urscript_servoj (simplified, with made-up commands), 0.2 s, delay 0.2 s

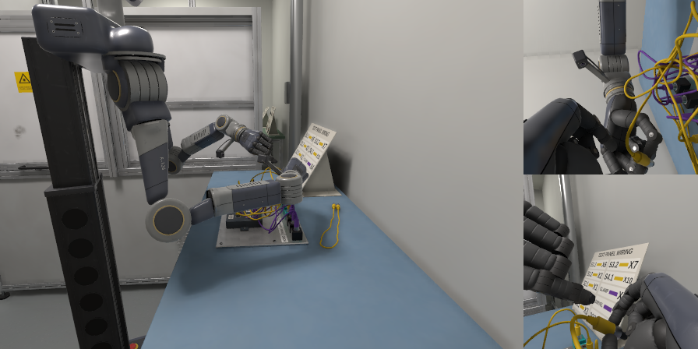R joints 64 22 -66 82 106 -60 -43, 495 -82 150, 2 88 -48, 78 29 55, 1, tips 17 35 106, 18 57 107, 7 45 63, -10 43 56, -22 42 51. L joints 35 25 -66 108 56 -51 -88, 465 -72 201, 74 -40 -55, 34 92 -20, 12, tips 15 -27 125, 16 -66 126, 6 -44 74, -10 -40 66, -22 -39 59. Torso joints 670. Base. Camera 100 -929 405, 34 90 -26, 93 -36 -1
right: servoj([1.1177, 0.3915, -1.1587, 1.4387, 1.8516, -1.0427, -0.7563])
right: rq_move(252)
right: set_thumb([0.017, 0.035, 0.106])
right: set_index([0.018, 0.057, 0.107])
right: set_middle([0.007, 0.045, 0.063])
right: set_ring([-0.010, 0.043, 0.056])
right: set_little([-0.022, 0.042, 0.051])
left: servoj([0.6063, 0.4397, -1.1606, 1.8875, 0.9858, -0.8832, -1.5307])
left: rq_move(222)
left: set_thumb([0.015, -0.027, 0.125])
left: set_index([0.016, -0.066, 0.126])
left: set_middle([0.006, -0.044, 0.074])
left: set_ring([-0.010, -0.040, 0.066])
left: set_little([-0.022, -0.039, 0.059])
set_torso([0.670])
set_base([0.000, 0.000, 0.0000])

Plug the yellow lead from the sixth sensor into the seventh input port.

right: servoj([1.1184, 0.3918, -1.1575, 1.4345, 1.8528, -1.0449, -0.7600])
right: rq_move(253)
right: set_thumb([0.019, 0.047, 0.100])
right: set_index([0.021, 0.045, 0.100])
right: set_ring([-0.010, 0.044, 0.055])
right: set_little([-0.021, 0.041, 0.051])
left: set_index([0.015, -0.066, 0.126])
left: set_middle([0.006, -0.043, 0.074])
left: set_ring([-0.010, -0.040, 0.065])
left: set_little([-0.021, -0.039, 0.059])
set_base([0.000, 0.000, 0.0003])
